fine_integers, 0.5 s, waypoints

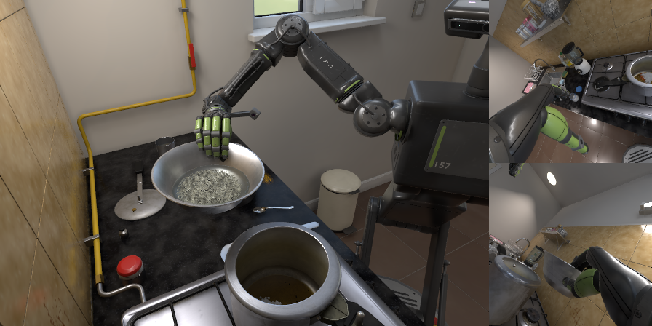R 337 -525 343, 80 31 -51, 45 25 86, 0, tips 18 40 123, 20 56 124, 4 53 122, -12 55 121, -28 62 109. L 360 -17 568, 0 0 -100, -100 0 0, 96, tips 15 12 123, 21 -106 124, 4 -106 125, -13 -107 122, -28 -104 102. Camera 832 -281 678, -78 -31 -55, -34 94 -4
33683,-52488,34259,12461,19559,10601,0,1752,3999,12311,2046,5627,12433,375,5326,12242,-1204,5482,12059,-2765,6164,10945,36042,-1657,56775,-22210,22200,31,9600,1504,1199,12308,2109,-10565,12424,399,-10618,12530,-1254,-10691,12154,-2814,-10436,10222

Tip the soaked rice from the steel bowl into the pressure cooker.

35702,-49546,34704,11252,21055,10224,0,1353,6678,10919,1994,4090,11764,476,5116,12239,-1192,5410,11980,-2737,5943,10868,36076,-1582,56762,-22218,22205,7,9600,1503,1199,12308,2109,-10565,12424,399,-10618,12530,-1254,-10691,12154,-2814,-10436,10222
